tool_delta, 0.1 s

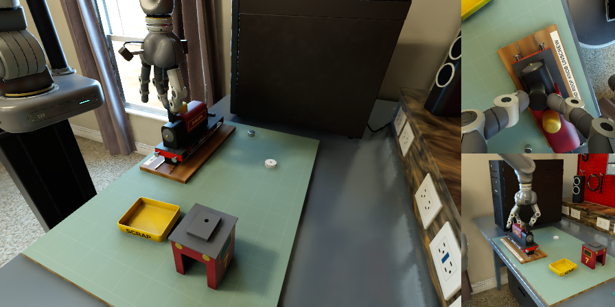R -158 248 615, 0 100 0, -64 0 77, 21, tips 0 -23 175, 30 95 176, 0 21 177, -30 95 177. Base. Camera 456, 1 55 83, 100 -2 0

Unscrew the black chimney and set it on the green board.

R500500494500500500485t500518493i500500500m500475489r500500500 B500500500
